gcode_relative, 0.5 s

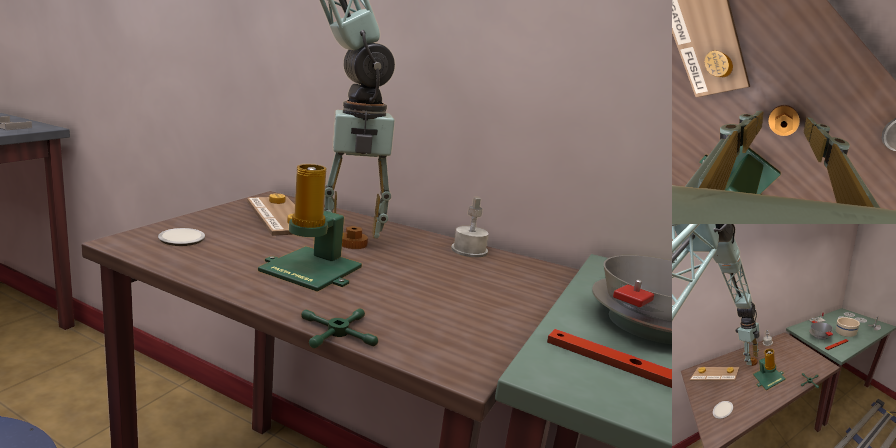R 622 -611 805, 0 0 -100, 50 -87 0, 83. Camera -471 -1132 1198, 84 44 -31, 48 -87 7

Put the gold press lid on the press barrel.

G91 G1 X0.5 Y-0.3 Z-15.5 A0.2 B0.1 C0.0 S54.8
